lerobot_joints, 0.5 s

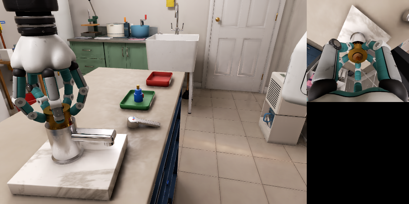R joints -36 40 93 0 46 -156, 528 341 146, 0 0 -100, -98 -21 0, 44, tips 0 -30 146, 28 -9 146, 17 24 146, -17 25 146, -29 -9 146. Torso joints 758. Base. Camera 150 504 333, 56 -71 -43, -79 -61 -1
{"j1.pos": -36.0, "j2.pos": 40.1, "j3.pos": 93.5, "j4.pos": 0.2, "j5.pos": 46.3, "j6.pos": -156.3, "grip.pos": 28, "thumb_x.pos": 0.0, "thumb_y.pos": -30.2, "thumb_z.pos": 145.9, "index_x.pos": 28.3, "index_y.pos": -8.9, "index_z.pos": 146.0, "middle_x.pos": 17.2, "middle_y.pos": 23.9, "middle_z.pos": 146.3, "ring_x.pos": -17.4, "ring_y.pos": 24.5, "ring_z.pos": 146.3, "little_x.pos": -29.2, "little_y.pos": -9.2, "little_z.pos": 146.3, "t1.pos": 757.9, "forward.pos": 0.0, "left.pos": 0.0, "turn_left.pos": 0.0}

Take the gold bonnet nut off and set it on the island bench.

{"j1.pos": -35.9, "j2.pos": 40.2, "j3.pos": 93.3, "j4.pos": 0.2, "j5.pos": 46.5, "j6.pos": -167.4, "grip.pos": 18, "thumb_x.pos": 0.0, "thumb_y.pos": -3.6, "thumb_z.pos": 131.4, "index_x.pos": -6.2, "index_y.pos": 1.9, "index_z.pos": 124.4, "middle_x.pos": -4.9, "middle_y.pos": -6.7, "middle_z.pos": 123.5, "ring_x.pos": 4.4, "ring_y.pos": -5.3, "ring_z.pos": 123.6, "little_x.pos": 5.7, "little_y.pos": 1.6, "little_z.pos": 124.3, "t1.pos": 757.8, "forward.pos": 0.0, "left.pos": 0.1, "turn_left.pos": 0.0}
